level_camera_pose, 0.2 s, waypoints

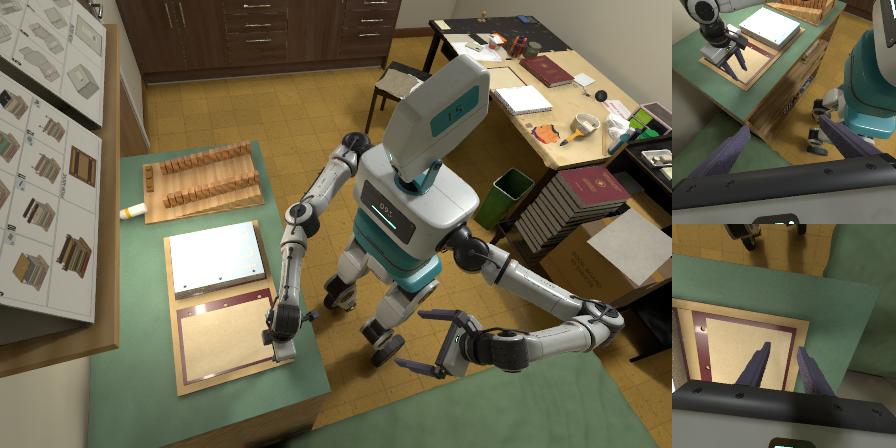R -54 1090 341, -14 99 6, 32 10 -94, 49. L 298 893 316, -47 80 36, 50 -10 86, 128. Base. Camera 1151, 9 80 59, 99 -12 0
R487772335486599506532510406049 L574723329453580536550490586128 B500500500

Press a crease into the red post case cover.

R486780336486599506532510406049 L574723329453581536550491586128
